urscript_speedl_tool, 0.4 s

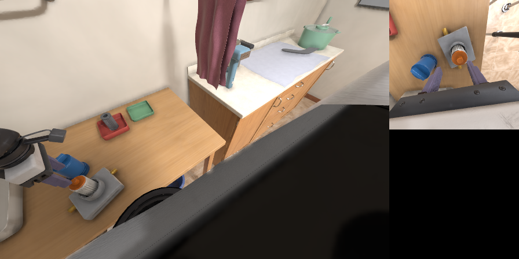R -385 376 129, 0 100 0, 71 0 -70, 60. Base. Camera 561, 0 79 62, 100 0 0

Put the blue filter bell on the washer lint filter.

speedl(in_tool([-0.058, -0.238, 0.046, 0.00, 0.00, 0.00]), a=5)
rq_move(33)
set_base([0.000, 0.000, 0.000])
